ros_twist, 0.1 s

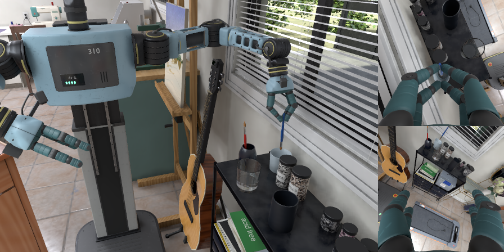R 465 -29 1109, 3 78 -62, 85 31 43, 112, tips 19 -66 131, 19 66 131, -19 66 131, -19 -66 131. L 336 596 1044, 37 1 -93, -38 -91 -17, 1, tips 19 7 131, 19 -10 131, -19 -6 130, -19 6 130. Camera 1036 68 1455, -84 25 -47, 29 96 -1

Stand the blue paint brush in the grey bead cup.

right_twist: {linear: {x: 0.000, y: 0.000, z: 0.000}, angular: {x: 0.00, y: 0.00, z: 0.00}}
right_gripper: {position: 0.112}
right_thumb: {thumb_x: 0.000, thumb_y: 0.000, thumb_z: 0.000}
right_index: {index_x: 0.000, index_y: 0.000, index_z: 0.000}
right_middle: {middle_x: 0.000, middle_y: 0.000, middle_z: 0.000}
right_ring: {ring_x: 0.000, ring_y: 0.000, ring_z: 0.000}
left_twist: {linear: {x: -0.003, y: 0.018, z: -0.056}, angular: {x: 0.05, y: 0.03, z: -0.05}}
left_gripper: {position: 0.000}
left_thumb: {thumb_x: 0.000, thumb_y: 0.000, thumb_z: 0.000}
left_index: {index_x: 0.000, index_y: 0.000, index_z: 0.000}
left_middle: {middle_x: 0.000, middle_y: 0.000, middle_z: 0.000}
left_ring: {ring_x: 0.000, ring_y: 0.000, ring_z: 0.000}
